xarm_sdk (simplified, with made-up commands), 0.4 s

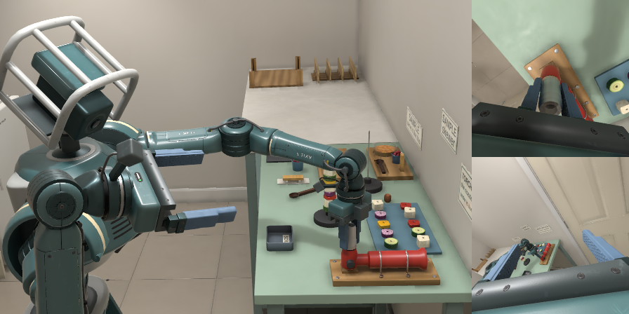R 360 -384 1407, 85 49 -17, 42 -84 -34, 110. L 628 175 981, 0 0 -100, 73 69 0, 32. Base. Camera 455 -1131 1754, -7 92 -38, 100 5 -6
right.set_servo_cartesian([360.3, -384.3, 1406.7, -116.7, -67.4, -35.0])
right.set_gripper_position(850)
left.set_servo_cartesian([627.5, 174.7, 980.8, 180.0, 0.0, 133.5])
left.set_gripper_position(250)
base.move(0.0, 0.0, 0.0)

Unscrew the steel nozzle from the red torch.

right.set_servo_cartesian([360.6, -384.5, 1406.4, -116.7, -67.4, -34.9])
left.set_servo_cartesian([627.8, 174.4, 980.6, 179.9, 0.1, 102.4])
left.set_gripper_position(365)
base.move(0.0, 0.2, 0.0)
